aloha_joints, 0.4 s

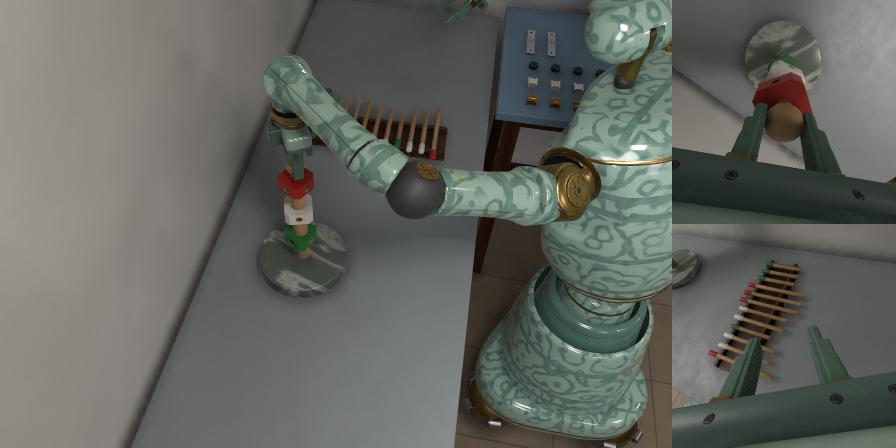R joints 110 52 -86 88 -78 60 -48, 652 -177 266, 37 69 -62, 88 -48 0, 46. L joints 153 59 -127 71 -116 128 -161, 530 492 314, 0 0 -100, -85 52 0, 34. Torso joints 194. Base. Camera -136 1103 1232, 43 -47 -77, -74 -67 -1
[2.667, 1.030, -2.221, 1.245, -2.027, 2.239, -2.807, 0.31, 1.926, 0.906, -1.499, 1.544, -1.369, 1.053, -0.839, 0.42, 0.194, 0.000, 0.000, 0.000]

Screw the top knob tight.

[2.664, 1.034, -2.215, 1.244, -2.024, 2.234, -2.798, 0.40, 1.926, 0.906, -1.500, 1.544, -1.369, 1.053, -0.839, 0.42, 0.194, 0.000, 0.000, 0.000]
